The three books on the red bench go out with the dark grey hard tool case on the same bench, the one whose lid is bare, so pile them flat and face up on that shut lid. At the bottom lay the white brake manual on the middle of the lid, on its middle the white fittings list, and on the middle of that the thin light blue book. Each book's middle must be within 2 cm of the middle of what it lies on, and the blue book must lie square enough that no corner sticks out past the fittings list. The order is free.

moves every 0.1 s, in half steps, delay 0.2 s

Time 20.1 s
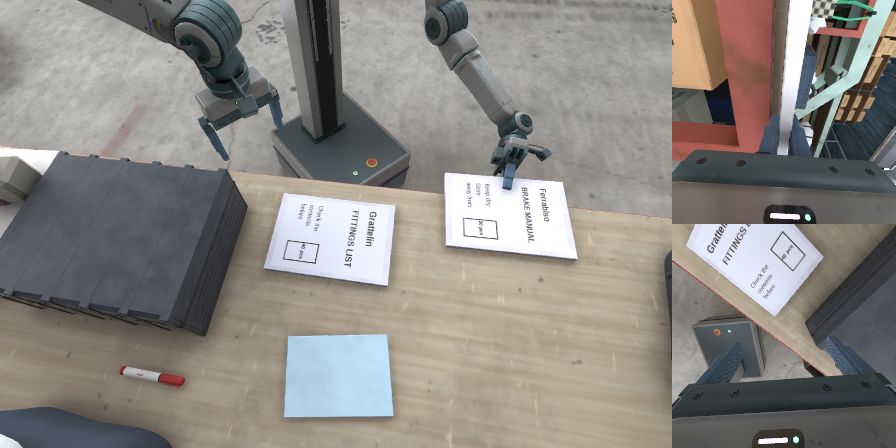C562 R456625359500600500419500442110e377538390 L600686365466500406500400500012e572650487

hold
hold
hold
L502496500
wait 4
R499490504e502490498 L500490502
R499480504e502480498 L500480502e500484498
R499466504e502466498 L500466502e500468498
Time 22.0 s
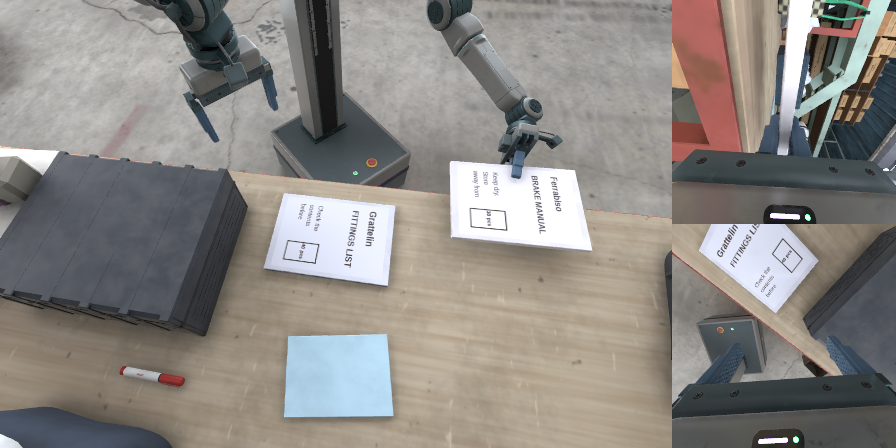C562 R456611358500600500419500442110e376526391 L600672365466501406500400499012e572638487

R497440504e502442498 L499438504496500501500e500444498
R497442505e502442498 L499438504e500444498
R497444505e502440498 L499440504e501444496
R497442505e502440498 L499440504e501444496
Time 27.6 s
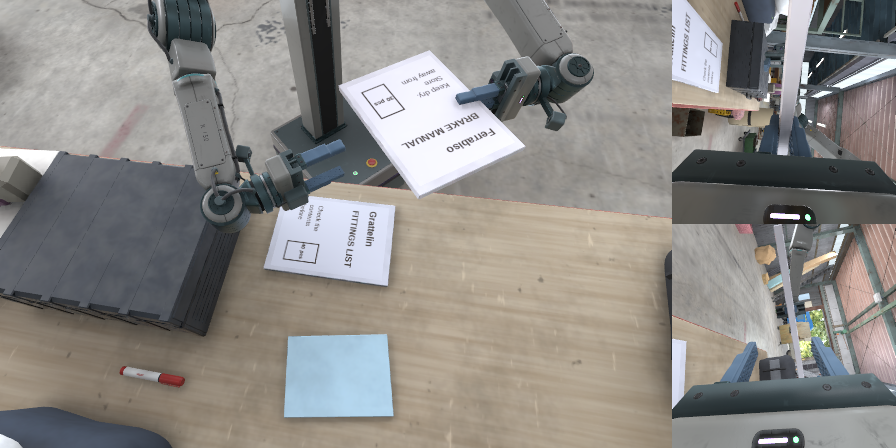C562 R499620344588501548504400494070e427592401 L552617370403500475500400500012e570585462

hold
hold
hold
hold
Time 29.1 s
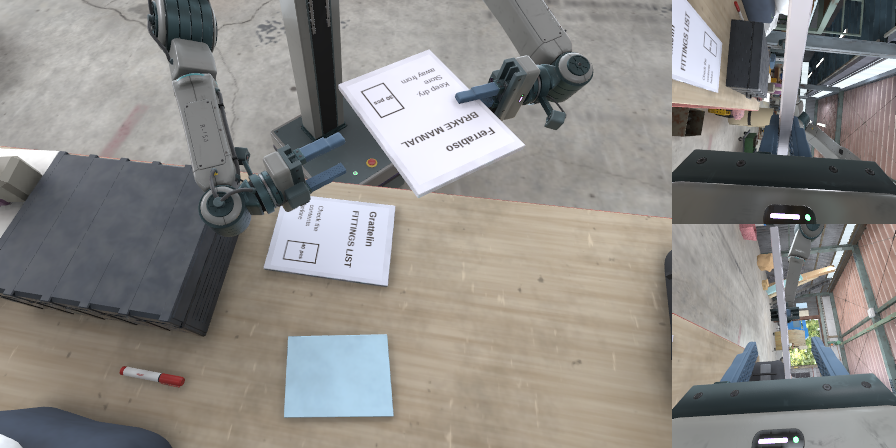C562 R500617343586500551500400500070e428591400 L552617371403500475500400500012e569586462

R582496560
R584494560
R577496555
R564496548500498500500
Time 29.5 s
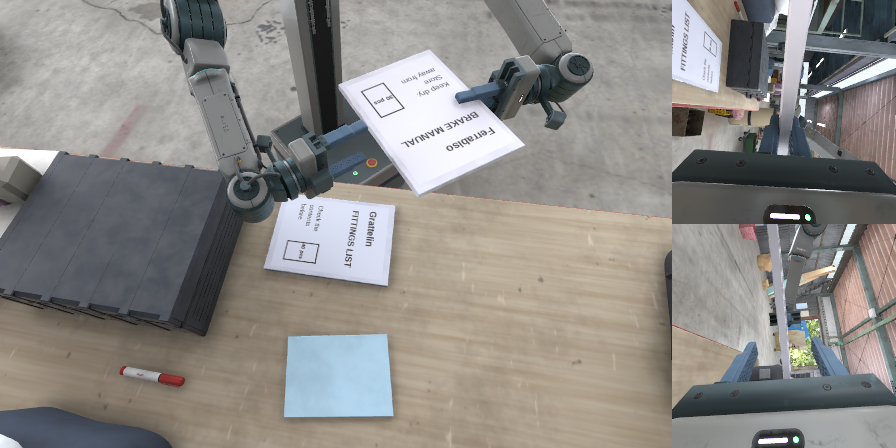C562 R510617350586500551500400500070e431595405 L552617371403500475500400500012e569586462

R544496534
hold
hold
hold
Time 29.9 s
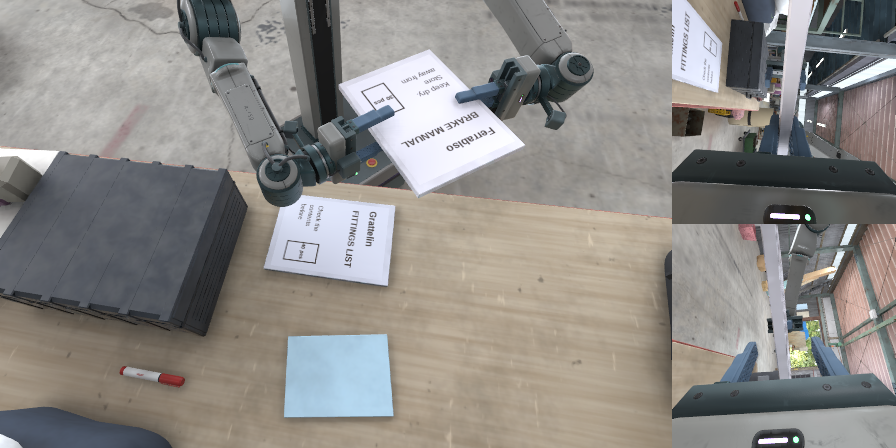C562 R521616358586500551500400500070e436599411 L552617371403500475500400500012e569586462

hold
R500496502498500500460
R501496504498500500460
R501496504500500500460
hold
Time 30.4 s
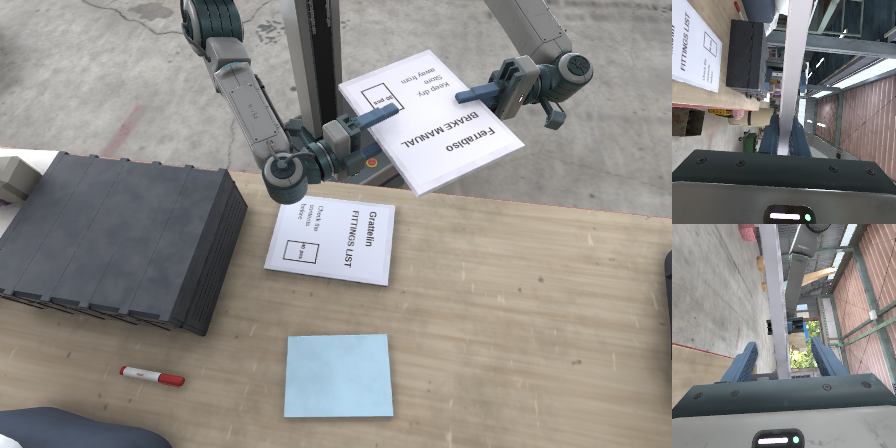C562 R522617359586500552500400500070e436600411 L552617371403500475500400500012e569586462

R499496504500500500460
R500496502500500500460
R500496502500500500470
hold
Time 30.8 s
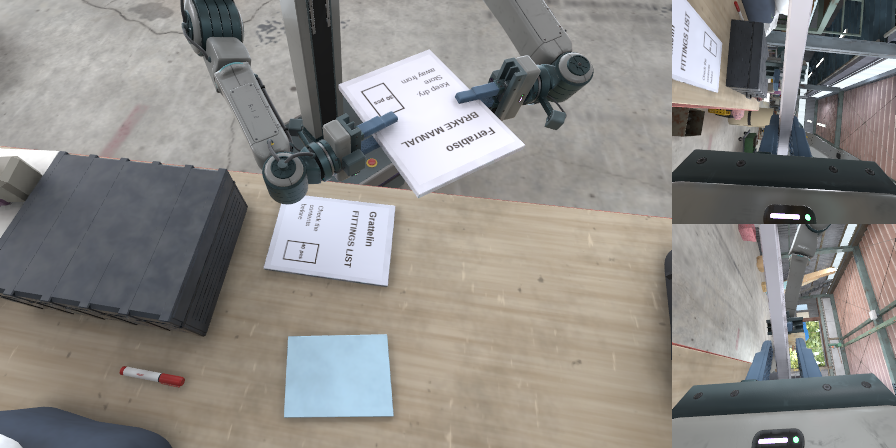C562 R522616359586500552500400500030e437600411 L552617371403500475500400500012e569586462

hold
hold
hold
hold
L499496504500500498540
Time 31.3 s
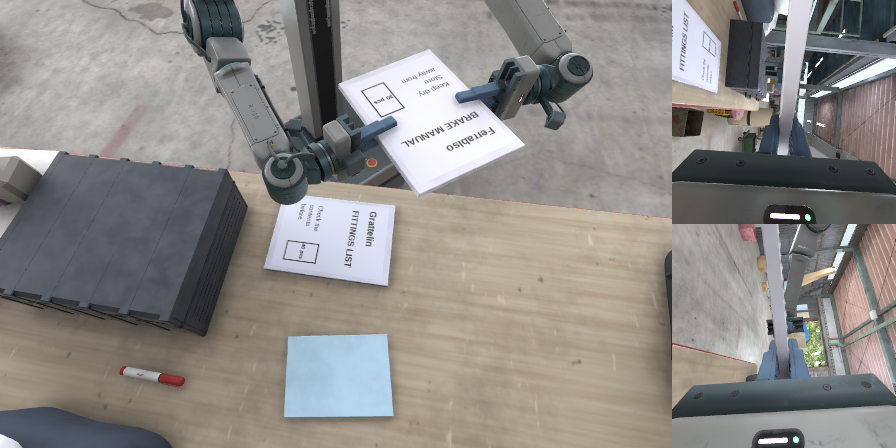C562 R522617358586500552500400500012e437600411 L552617371403500475500400500012e569586462

L501496504500500498540
L501496504500500500540
L501498504500500500540
L499498504500500500540
L499498504500500500523
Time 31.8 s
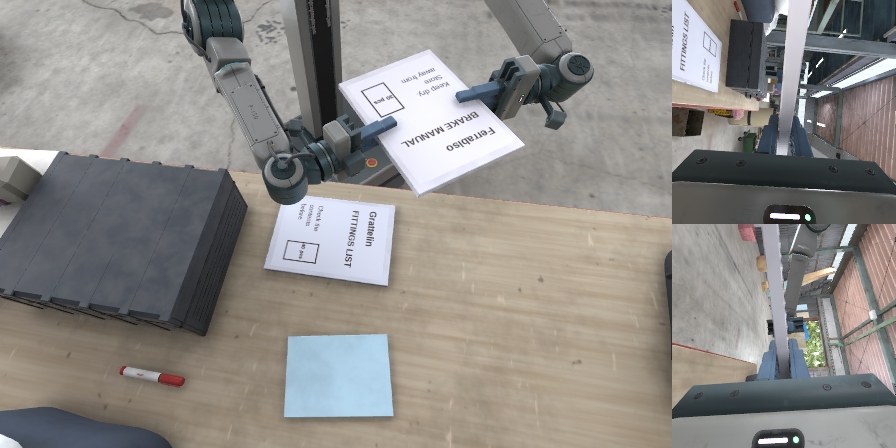C562 R522617358586501551501400500012e437600411 L552616370403500475500400500026e569586462

L499496504
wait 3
R488494498 L508496510
R468490489 L523496517
R441486471500512498500 L542496525
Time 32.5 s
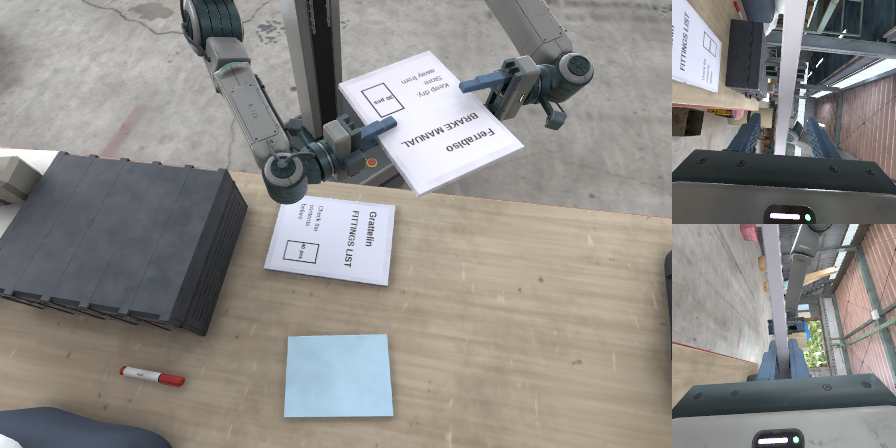C562 R522617358586501552501400500012e436600411 L552617370403500475500400500060e569586462

R412480451500530498500 L559496533
R399476436500550498500 L564496536
R394472429499566496500 L558496534
R400476428498576500500 L543496527
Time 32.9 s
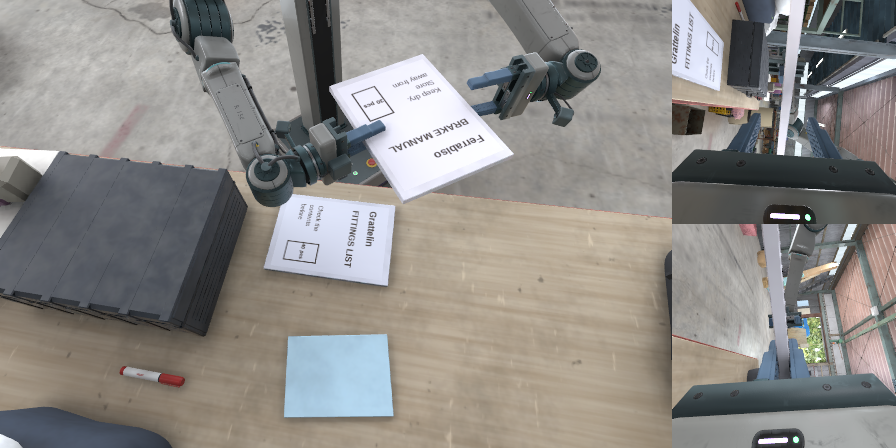C562 R515616354588501547501400500012e429598410 L557617373403500475500400500060e572586464

R408480432499580504500
R417488438501578513500
R423494445503574523500 L505496505
R430498451506570530500
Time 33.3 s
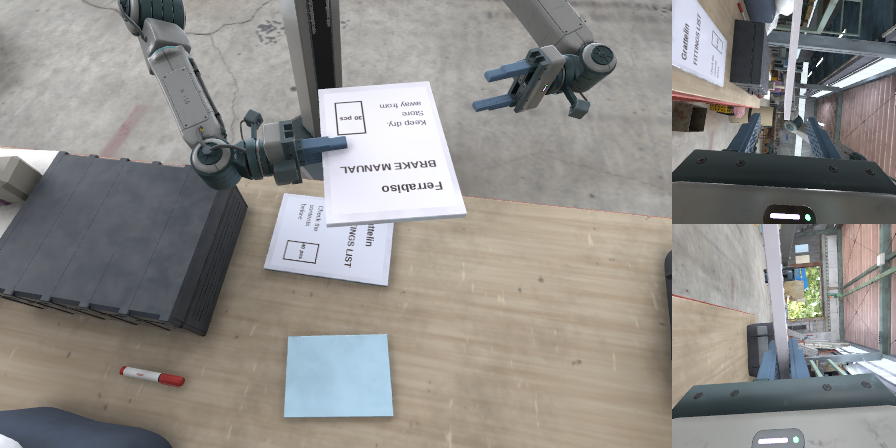C562 R499613342600502509502400500012e406592417 L565617377403500475500400500060e577586466

R432498453507572528500
R432494455506574520500
R429492457502578511500
R436490464500572502500
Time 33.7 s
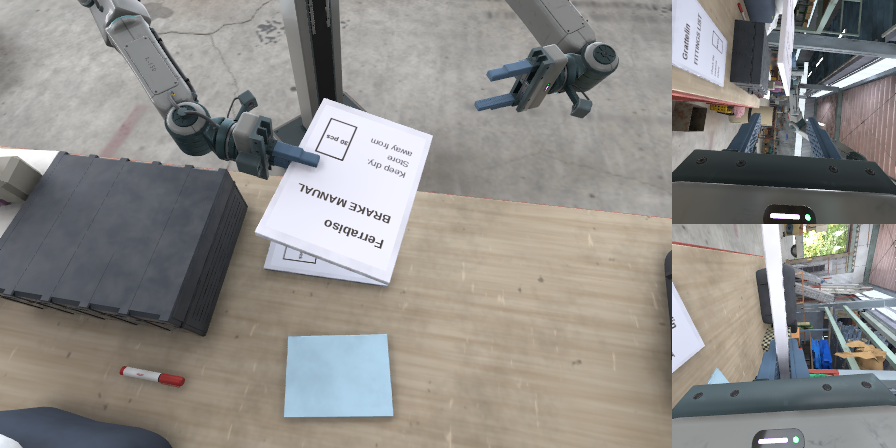C562 R488613333594518469516402494012e387582424 L566617377403500475500400500060e577586466

R448492473496558497500
R463494482496542497500
R472492486495534495500
R478492487495530495500
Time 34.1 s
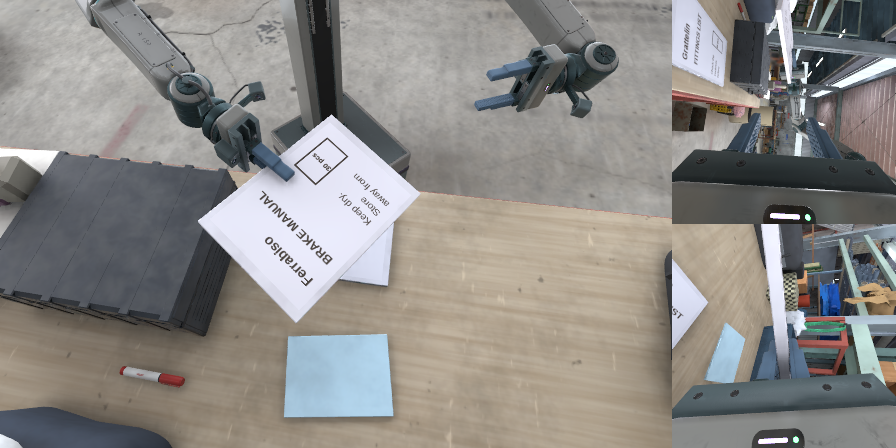C562 R477613327573522436517403485012e380577429 L566616377403500475500400500060e577586466

R480488488493528494500
R470488486491536494500
R451488480487554493500
R434488474485570493500
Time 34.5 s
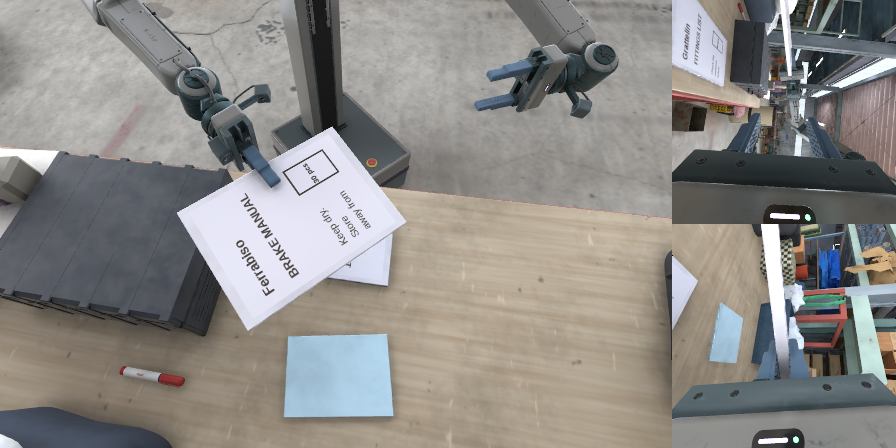C562 R472613324561521423513402484012e380579432 L566617377403500475500400500060e577586466

R422488474483578492500
R415490476481582494500
R412492482480584496500
R409494485482584498500
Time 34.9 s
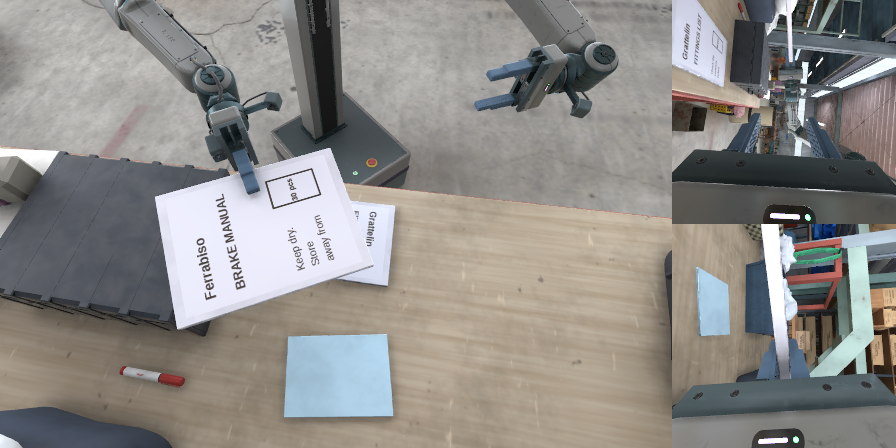C562 R463613320533514407505401487012e386586438 L565616377403500475500400500060e577586466

R408494491484584501500
R405496495489584502500
R404498501494586501500
R405500505498586498500
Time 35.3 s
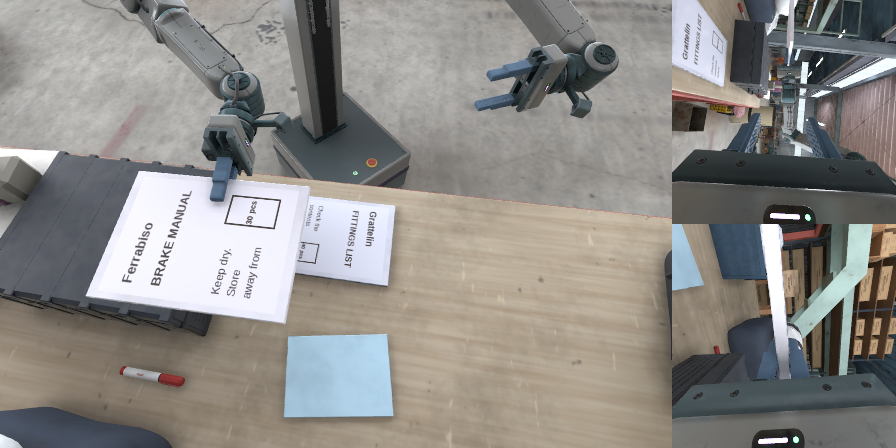C562 R448613317487506401499400494012e399596441 L566617377403500475500400500060e577586466

R404502509503586496500
R403504513506584493500
R401506516506584491500
R396508521506584491500
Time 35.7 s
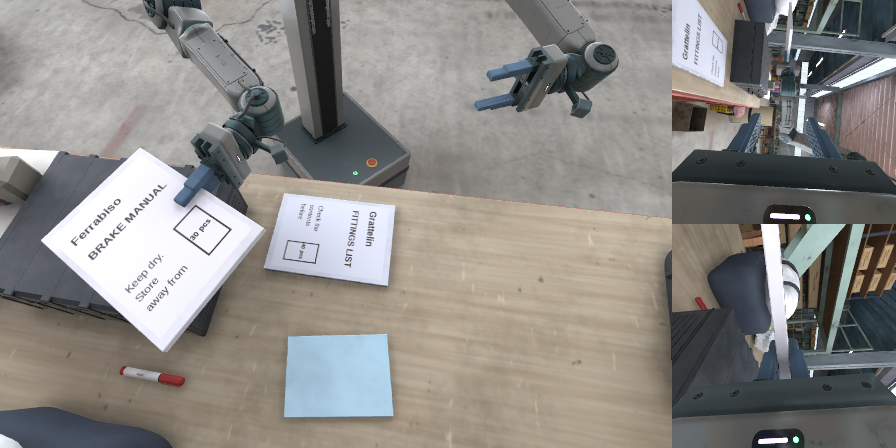C562 R433614316444506418496400496012e411601435 L566617377403500475500400500060e577586466

R392510527506584489500
R383516533505582485500
R372522539504580482500
R365532542502566482500
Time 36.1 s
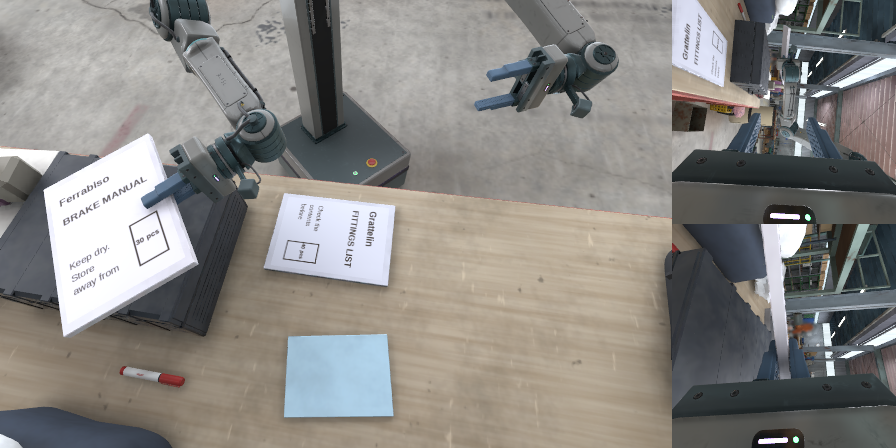C562 R417617319413514452487401494012e417600423 L566617377403500475500400500060e577586466

R367542542501542486500
R390550537499520485500
R429552526499506484500
R464542515499502485500
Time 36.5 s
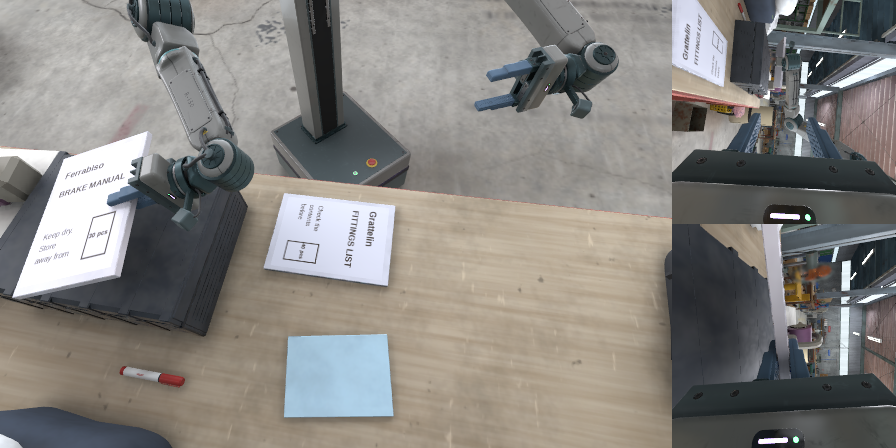C562 R397623324404526487474403499012e412593413 L566617377403500475500400500060e577586466

hold
hold
hold
hold
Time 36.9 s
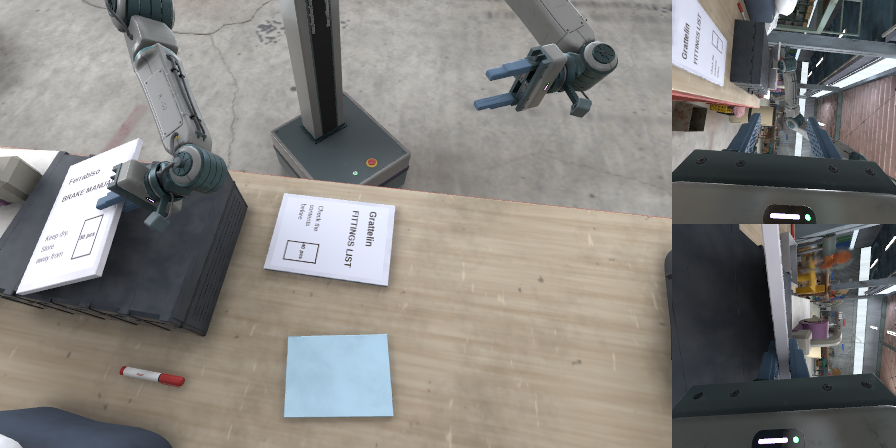C562 R388631327407535490465406500012e405590414 L565616377403500475500400500060e577586466

hold
hold
hold
R502496502498500500540
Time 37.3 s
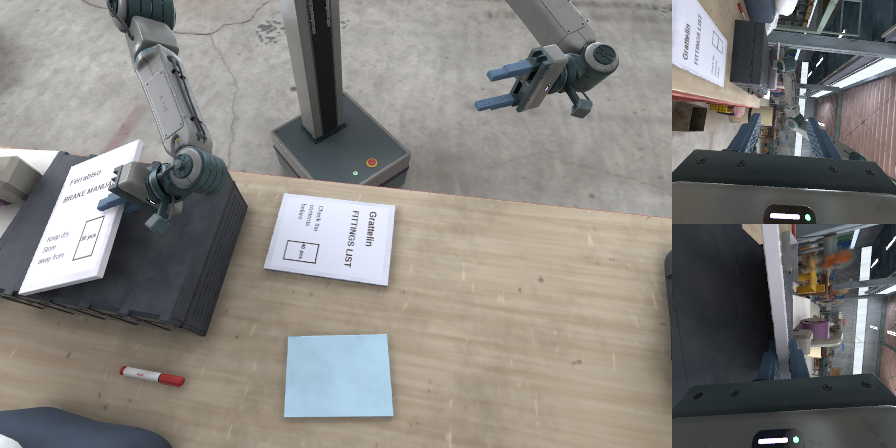C562 R388631327407534490466406500012e405590414 L566617377403500475500400500060e577586466

R502496502498500500540
R502496502498500500540
R501496504498500500540
R501496504500500500540
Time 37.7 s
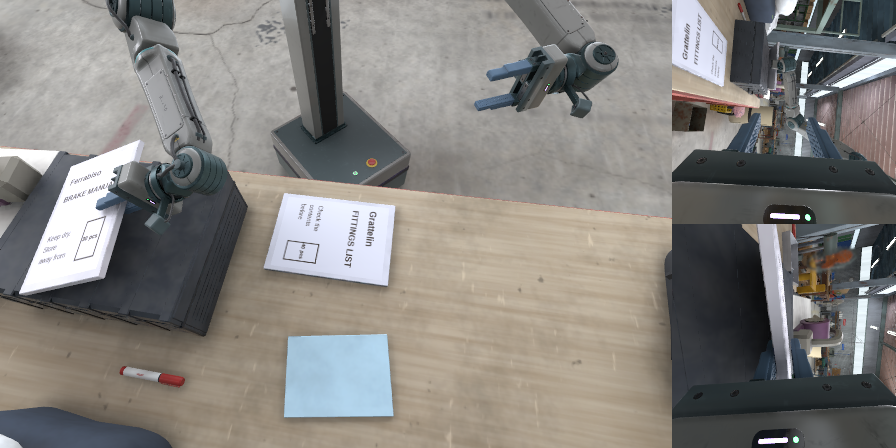C562 R388631327407534490465406500028e405590414 L566617377403500475500400500060e577586466

R501496504500500500538
hold
hold
hold
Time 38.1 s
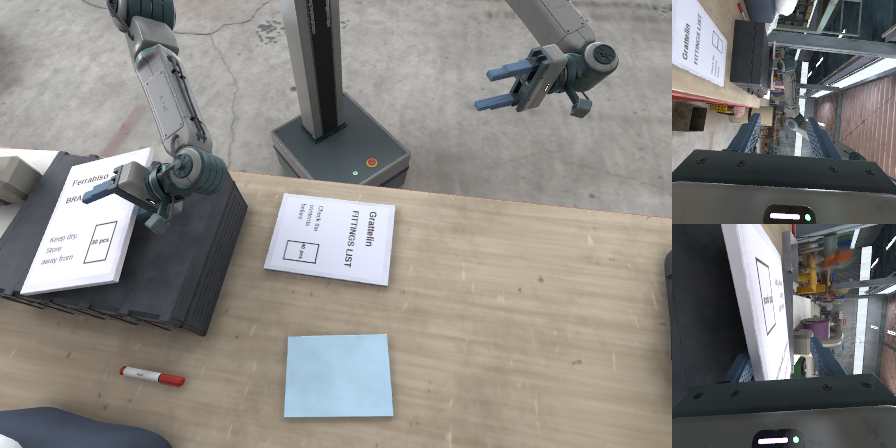C562 R388632327407534490465406500077e405590414 L566617377403500475500400500060e577586466

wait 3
R504500503500500492500
R506504501500500482500
R508508502499500473500
R510510502500500469500
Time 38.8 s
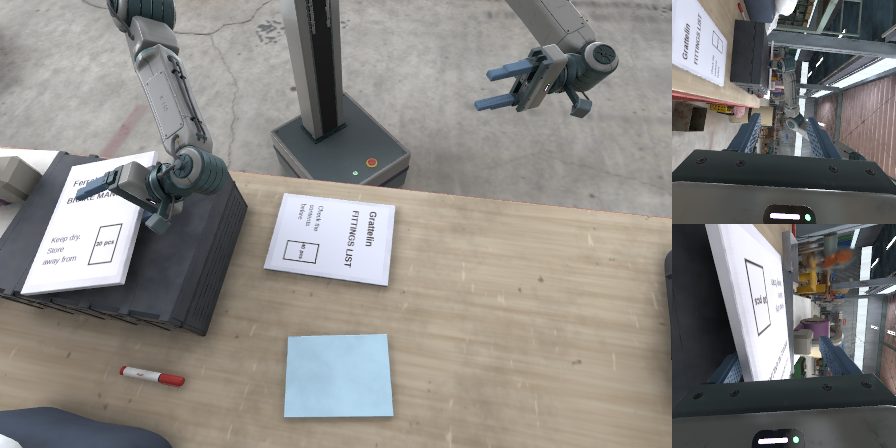C562 R388632327407535490465406500091e405590414 L566617377403500475500400500060e577586466

R516510503500500469500
R524508505500500471500
R538504504498500479500
R548498506499500487500
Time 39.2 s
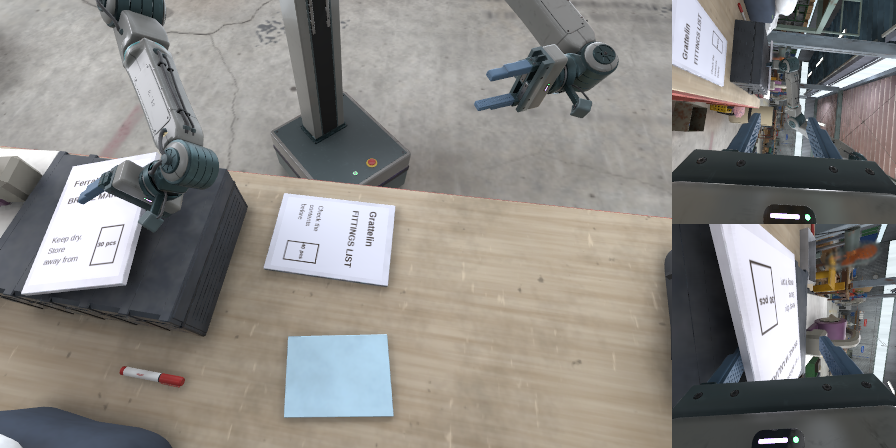C562 R389634327413548490452412499091e401587414 L565616377403500475500400500060e577586466

R552486513
R552470525
R555454538500494498500
R566446548500484500500
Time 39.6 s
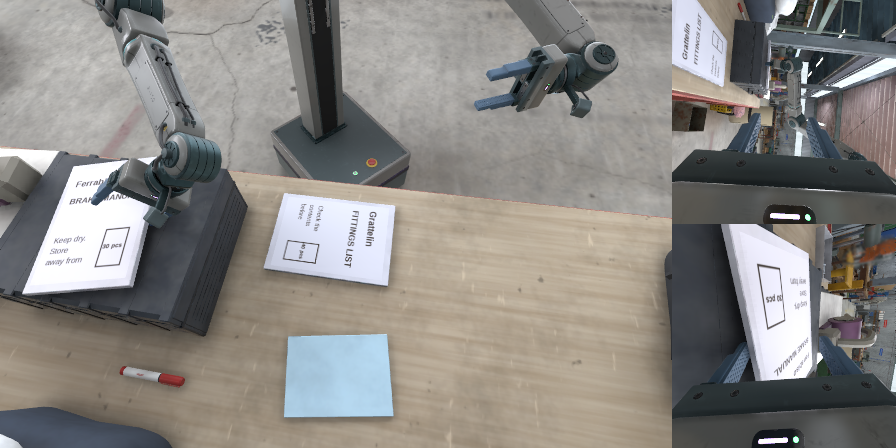C562 R396635327418556490444417500091e402588414 L565617377403500475500400500060e577586466

R591454543500462502500
R616470532500442502500
R631488517499424504500
R635502507497416504500
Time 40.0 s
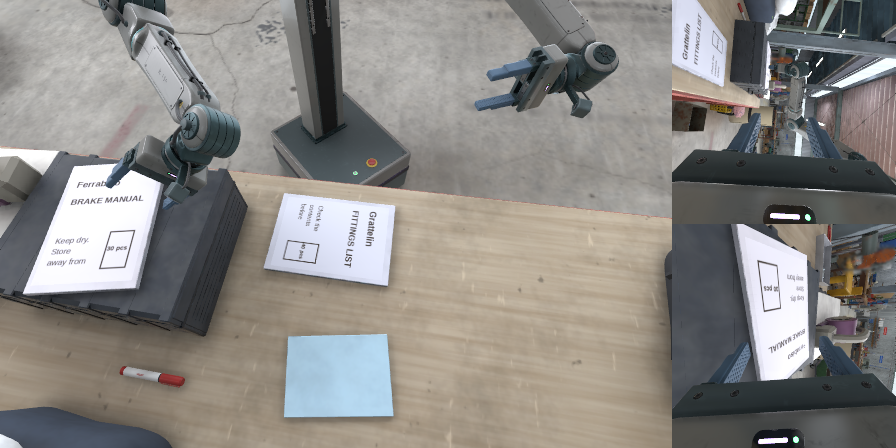C562 R406628333419556484444417496090e401589418 L566616377403500475500400500060e577586466

R632512503497412504500
R629520500497412504500
R629526500497412504500
R631534500497410504500
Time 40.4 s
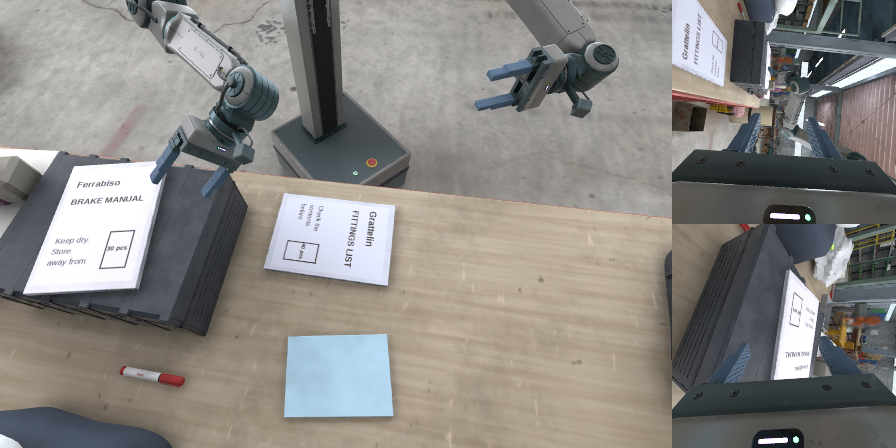C562 R426628335432555451452417473090e406598431 L566617377403500475500400500060e577586466

R635542501495410505500
R640550502495410505500
R648562504495410503500
R656576508497414504500
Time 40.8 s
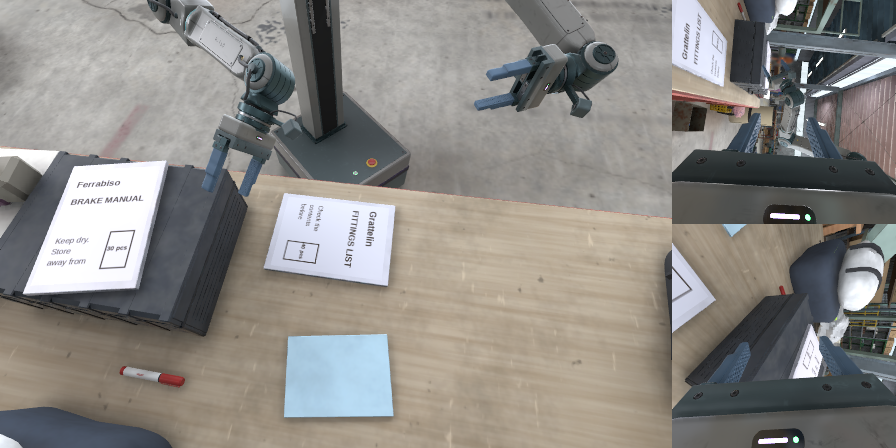C562 R446633334461553425471415455090e409602445 L565616377403500475500400500060e577586466

R656590508497422504500
R651602509497432504500
R637610510497444504500
R616614510498456502500
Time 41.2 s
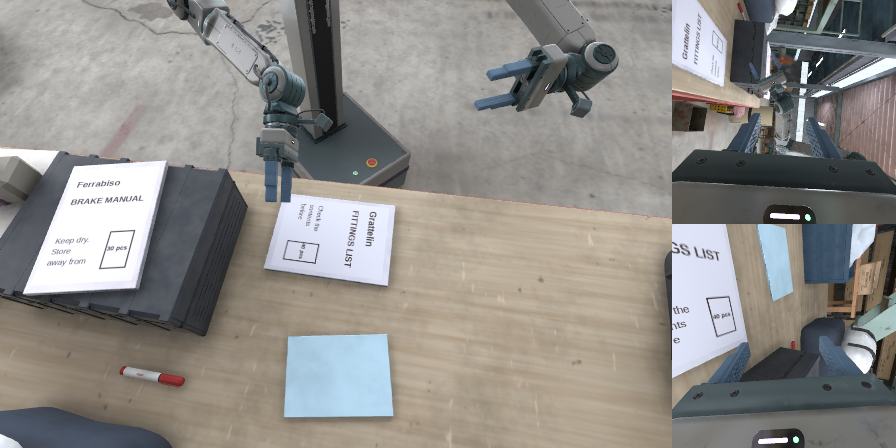C562 R470644335497551414496414449090e416606453 L565616377403500475500400500060e577586466

R586604510498468502500
R554586507500480500500
R527556506500488500500
R511530504
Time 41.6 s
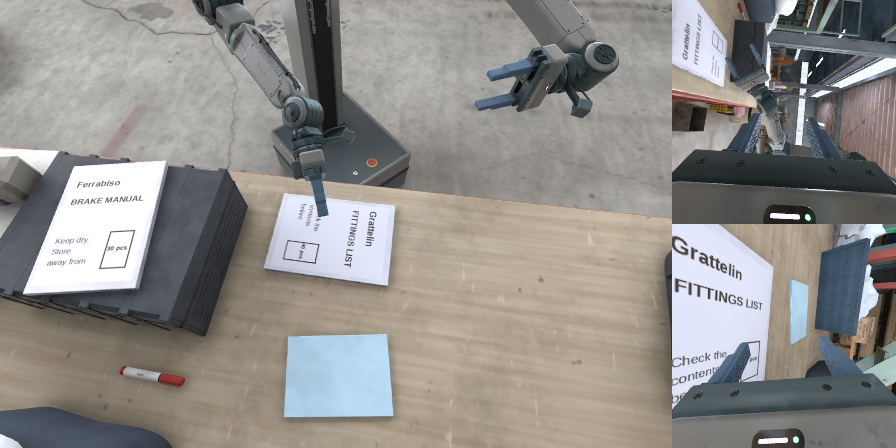C562 R489661335519550415511413452090e429609454 L566617377403500475500400500060e577586466

hold
hold
hold
hold
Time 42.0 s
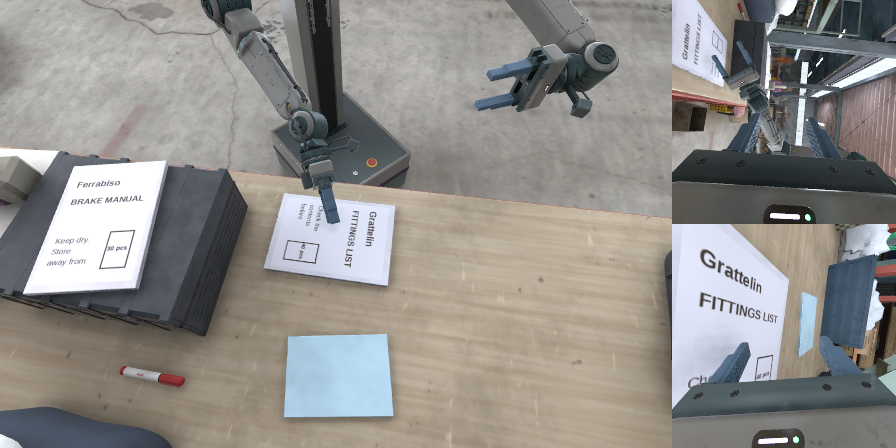C562 R492668336523549416513413452090e433610453 L566616377403500475500400500060e577586466

hold
hold
hold
R498498500
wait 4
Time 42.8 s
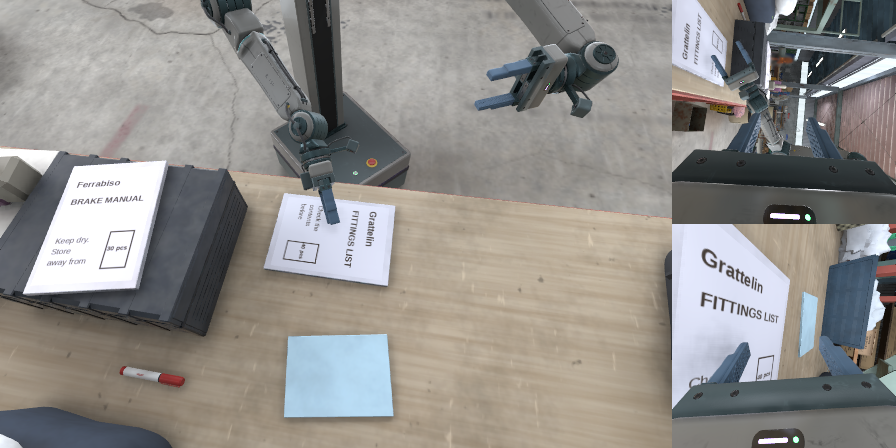C562 R492668336523550416513413452090e433610453 L566616377403500475500400500060e577586466

R500506502
R499516504
R501526504
R500526508
R498520528
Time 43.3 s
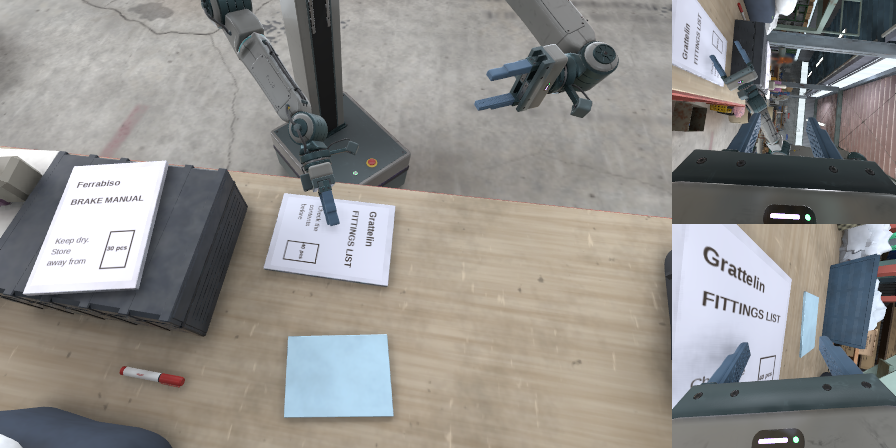C562 R492670336523550416513413452090e433610453 L566616377403500475500400500060e577586466

R493510554
R488506587
R485506611
R482506625
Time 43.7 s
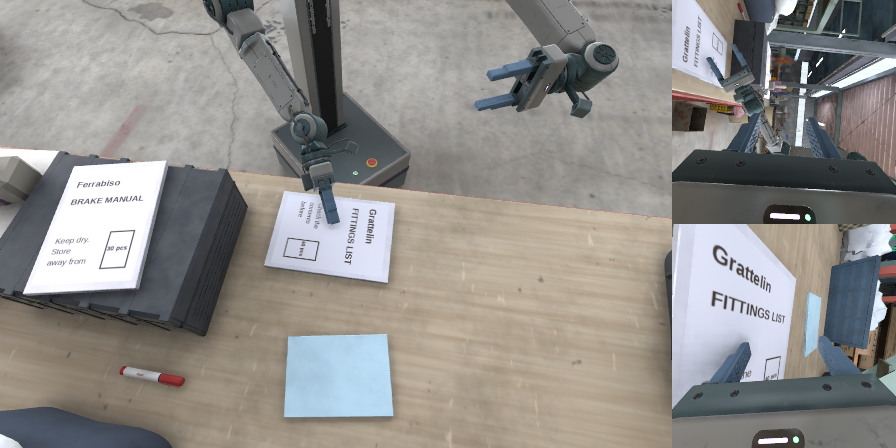C562 R492672340523549416513413453088e434610455 L566617377403500475500400500060e577586466

R482506627
R484506617
R486504599
R488488577500500500500
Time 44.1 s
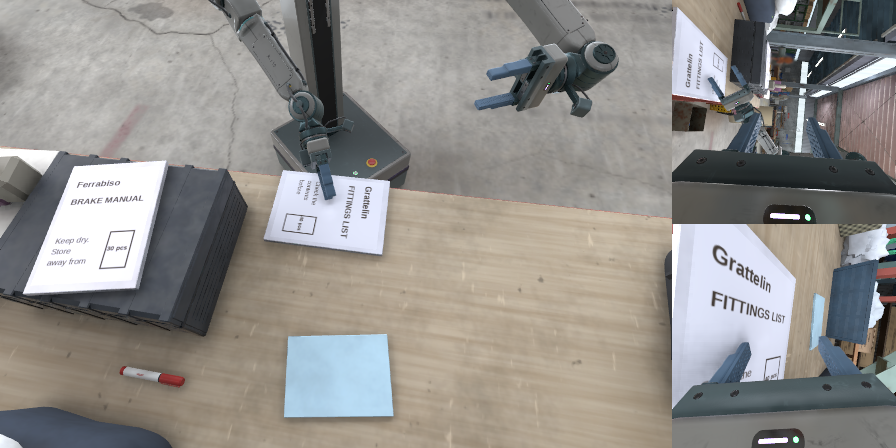C562 R490672357523549416513413453088e430609469 L566616377403500475500400500060e577586466

R491472562496500499500
R495466564491500496500
R499468575485500495500
R502478588481500494500
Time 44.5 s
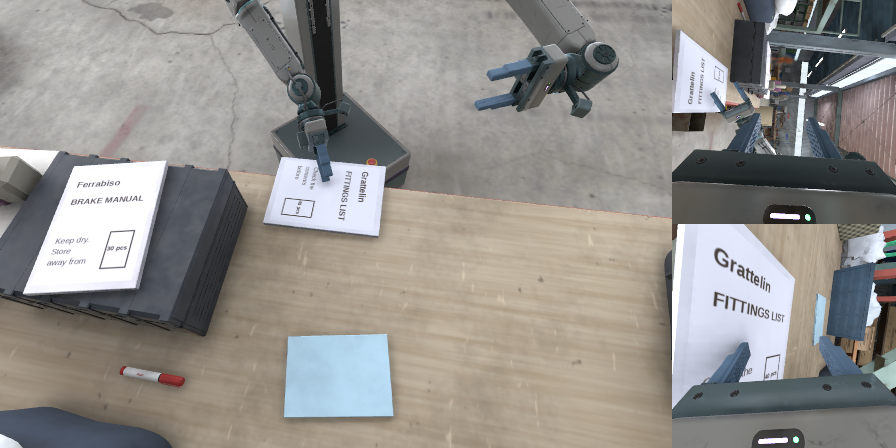C562 R488671369523548415513412454090e428606482 L566617377403500475500400500060e577586466

R505486597479500494500
R507492606479500494500
R506498609476500495500
R505518597471500492500
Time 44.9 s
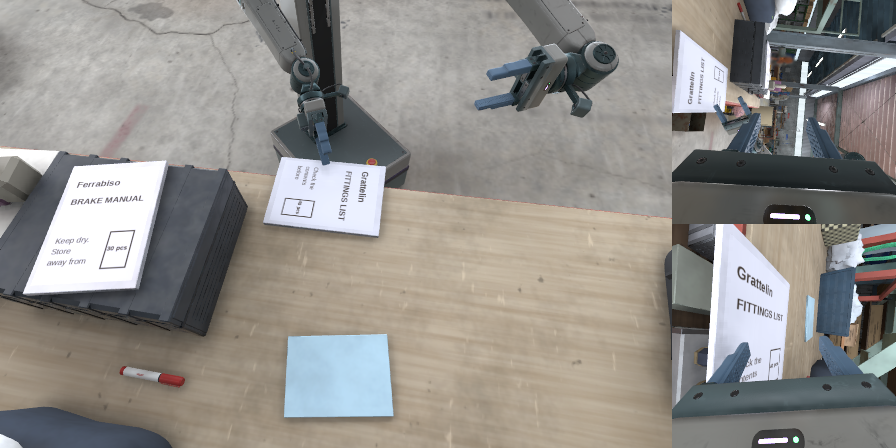C562 R488668383524539411510408462090e428602494 L566616377403500475500400500060e577586466

R504544580463500490500 L500498502
R503570556458498487500
R506582532458496487500
R508574500466496489500
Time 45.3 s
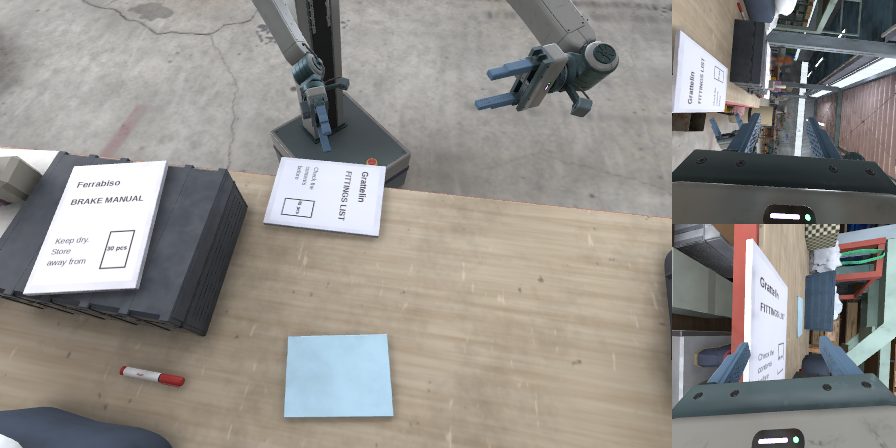C562 R488672397523524406507403477090e433599504 L566616378403500475500400500060e577586465

R511554468473496490500
R512534443483498494500
R512520431
R515510429494500499500
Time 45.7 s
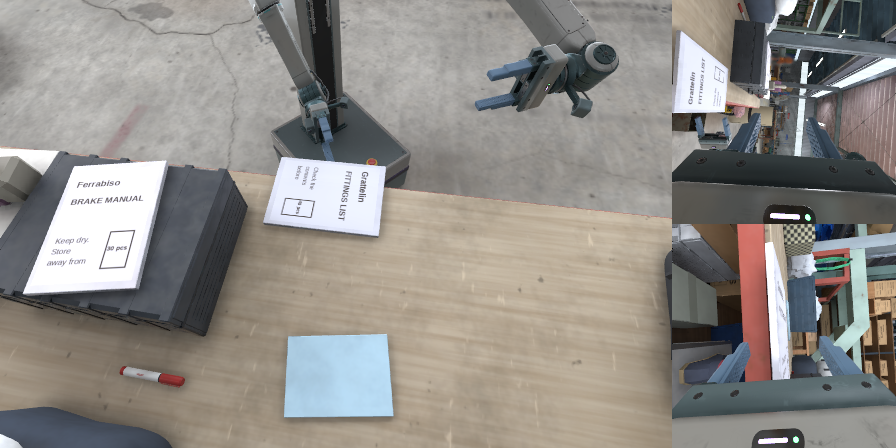C562 R489683396526504404501400496090e440606491 L566617377403500475500400500060e577586465

R511506435496500499500
R507502455
hold
R502500492
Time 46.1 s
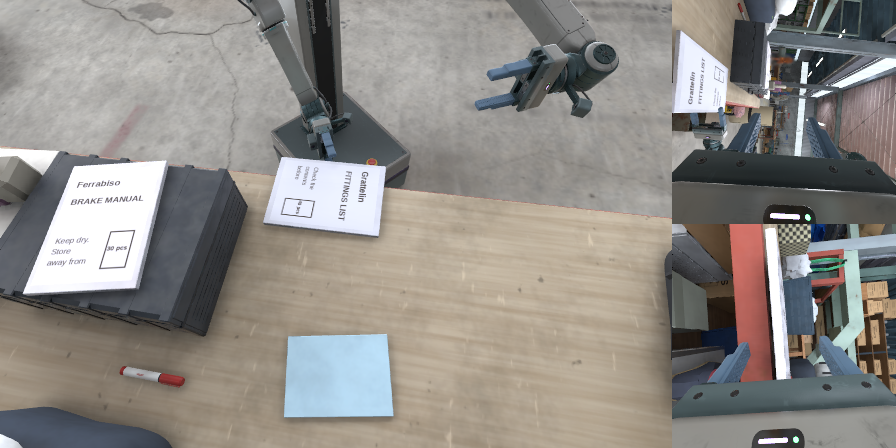C562 R492685386527500404500400500090e444610478 L566617377403500475500400500060e577586466

hold
hold
hold
hold
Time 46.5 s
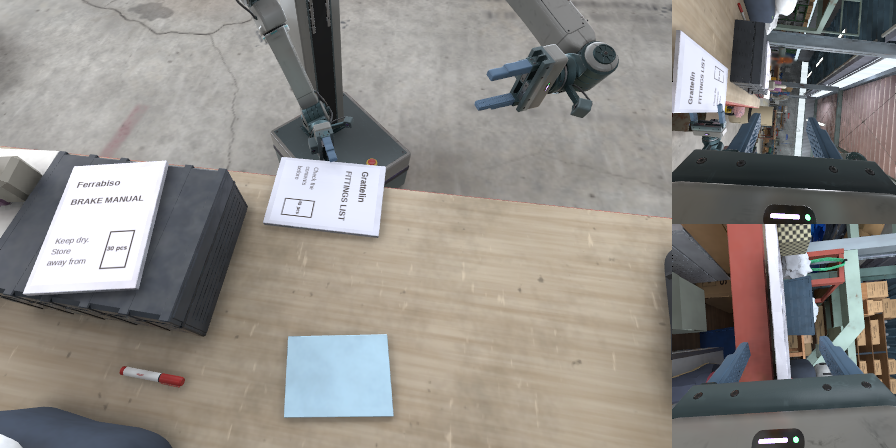C562 R492686384526500404500400500090e445610475 L566617377403500475500400500060e577586466

hold
R500496502500500500460
R500496502500500500460
R500498502500500500460
R500498502500500500460
R500498502500500500460
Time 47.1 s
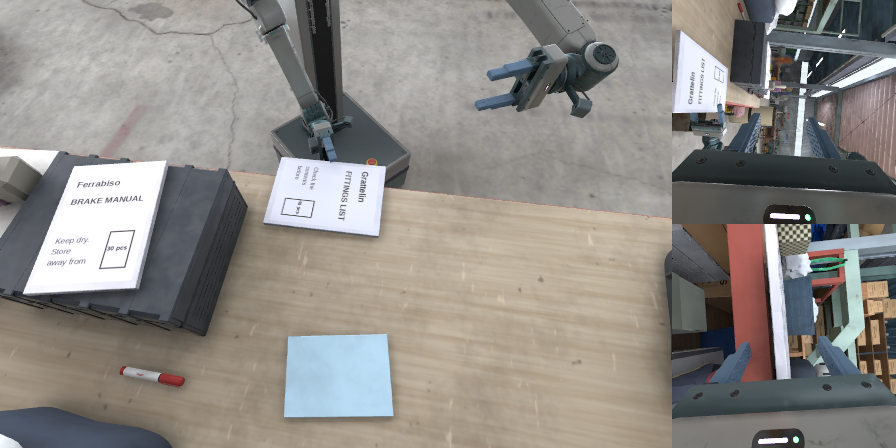C562 R492685384526500404500400500076e445610476 L566617377403500475500400500060e577586466

R500498500500500500460
R500498502500500500473
hold
hold
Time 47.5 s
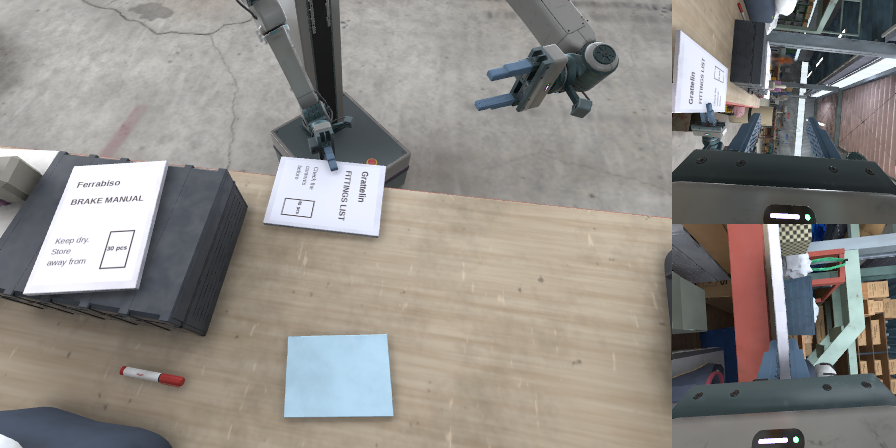C562 R492686384526500404500400500012e445610476 L566617377403500475500400500060e577586466

hold
R500482500
R500460502
R499426496
R497392487
R493364476496500499500
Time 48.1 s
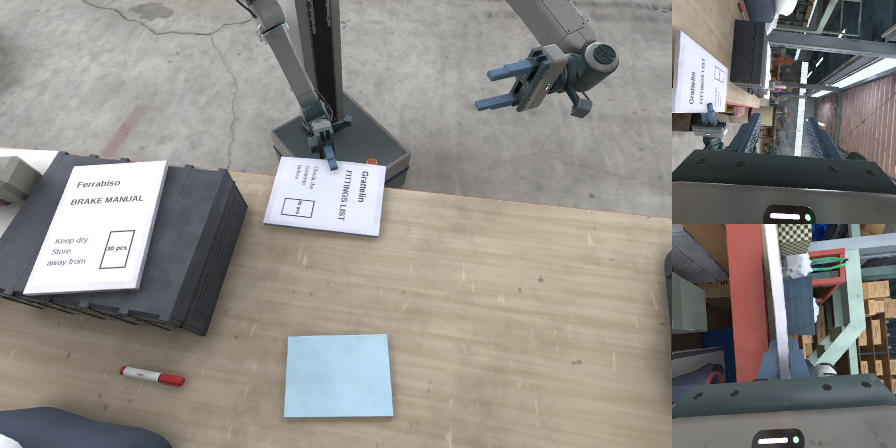C562 R492684384526501404500400499012e444610477 L566617377403500475500400500060e577586466

R489344465
R485332456
R480326447
R476326440
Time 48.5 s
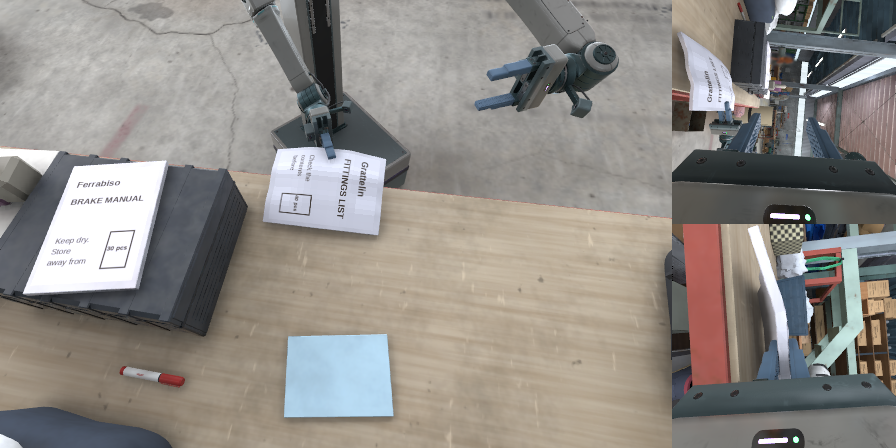C562 R491667380526502404500400498012e436606488 L566617377403500475500400500060e577586466

R469330434
R458336426494500499500
R445346421494502499500
R428356416494512499500
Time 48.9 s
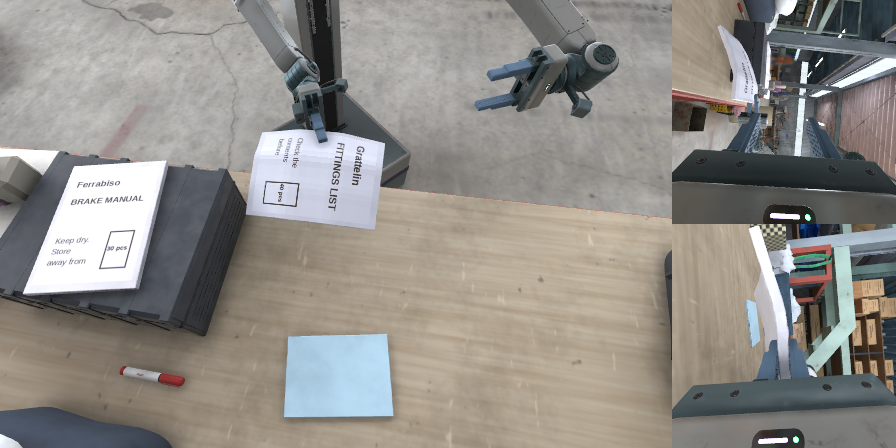C562 R487641371526502403500400498012e425603491 L566617377403500475500400500060e577586466

R405370415496526501500
R384382419496544501500
R364394427498558502500
R348406436498572502500
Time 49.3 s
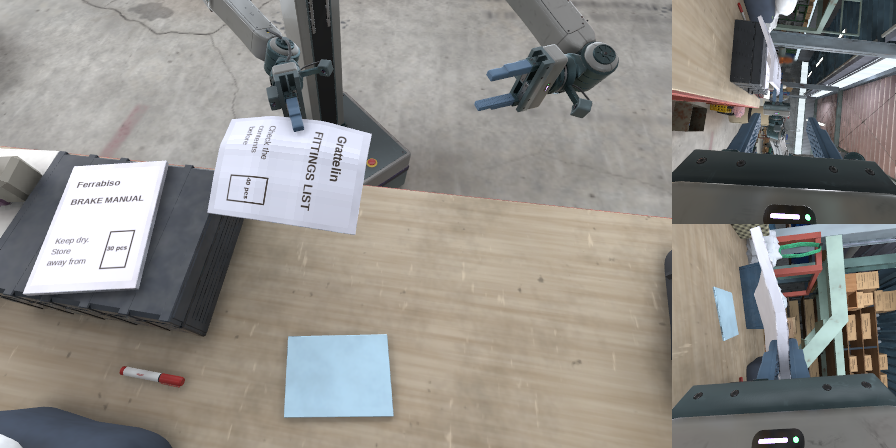C562 R477619358521500402499400499012e410600481 L566617377403500475500400500060e577586466

R338416444498580502500
R330430451498586502500
R328442454498588502500
R325458458498590500500
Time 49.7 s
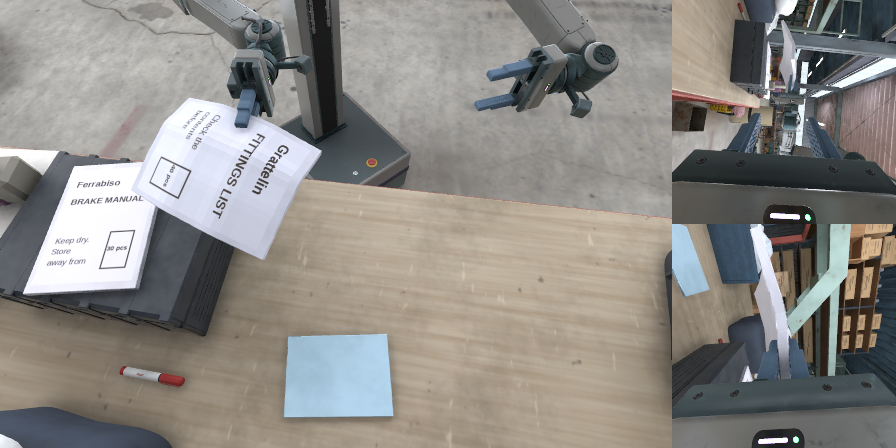C562 R455604346486501401500400499012e400598466 L566617377403500475500400500060e577586466

R323472457498590500500
R321492457498586498500
R324510453499580496500
R332534453499570494500
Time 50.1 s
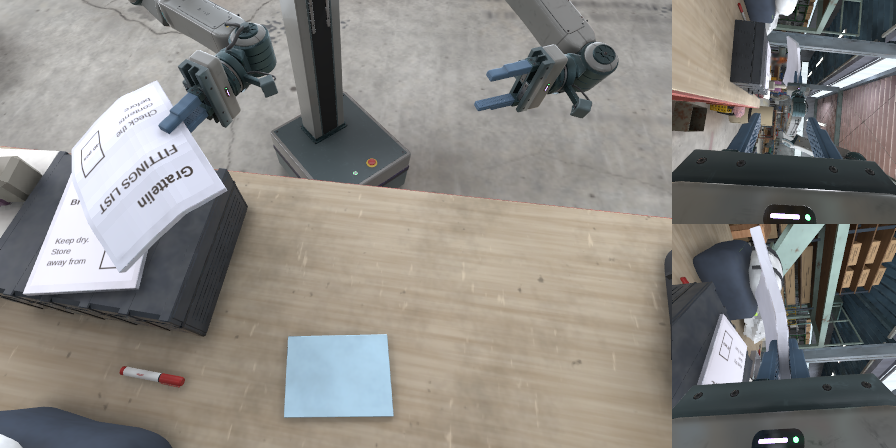C562 R428598339442503418498400498012e394594447 L566617377403500475500400500060e577586466

R346560454499556494500
R373582462500540492500
R409594475498524491500
R444596486499512484500
